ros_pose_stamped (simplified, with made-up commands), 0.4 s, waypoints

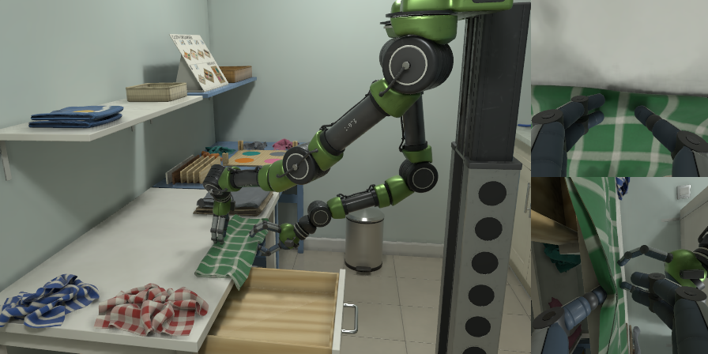R 540 -114 820, 97 23 -7, 6 2 100, 23, tips 0 -18 141, 12 22 144, -12 22 144. L 655 -113 826, 10 0 -99, 0 -100 0, 36, tips 0 27 145, 12 -26 147, -12 -26 147. Base. Camera 192 1280 1451, 20 -94 -28, -98 -20 -3
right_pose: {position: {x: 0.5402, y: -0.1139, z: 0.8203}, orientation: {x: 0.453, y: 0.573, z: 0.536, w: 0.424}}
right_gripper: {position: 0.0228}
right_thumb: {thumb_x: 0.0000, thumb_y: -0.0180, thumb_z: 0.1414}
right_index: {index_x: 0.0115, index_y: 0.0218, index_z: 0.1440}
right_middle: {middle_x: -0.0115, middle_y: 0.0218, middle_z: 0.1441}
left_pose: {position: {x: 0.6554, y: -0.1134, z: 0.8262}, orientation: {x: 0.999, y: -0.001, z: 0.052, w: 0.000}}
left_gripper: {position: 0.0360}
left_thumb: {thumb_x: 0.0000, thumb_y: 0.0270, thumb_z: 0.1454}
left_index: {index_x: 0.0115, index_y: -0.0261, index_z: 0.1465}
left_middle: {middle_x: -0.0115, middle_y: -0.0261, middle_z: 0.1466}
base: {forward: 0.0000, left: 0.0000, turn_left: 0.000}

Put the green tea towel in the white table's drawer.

right_pose: {position: {x: 0.5402, y: -0.1147, z: 0.8230}, orientation: {x: 0.453, y: 0.572, z: 0.536, w: 0.424}}
right_gripper: {position: 0.0350}
right_thumb: {thumb_x: 0.0000, thumb_y: -0.0269, thumb_z: 0.1454}
right_index: {index_x: 0.0115, index_y: 0.0254, index_z: 0.1465}
right_middle: {middle_x: -0.0115, middle_y: 0.0254, middle_z: 0.1465}
left_pose: {position: {x: 0.6564, y: -0.1136, z: 0.8241}, orientation: {x: 0.999, y: -0.001, z: 0.052, w: 0.001}}
left_gripper: {position: 0.0356}
left_thumb: {thumb_x: 0.0000, thumb_y: 0.0267, thumb_z: 0.1453}
left_index: {index_x: 0.0115, index_y: -0.0257, index_z: 0.1469}
left_middle: {middle_x: -0.0115, middle_y: -0.0262, middle_z: 0.1466}
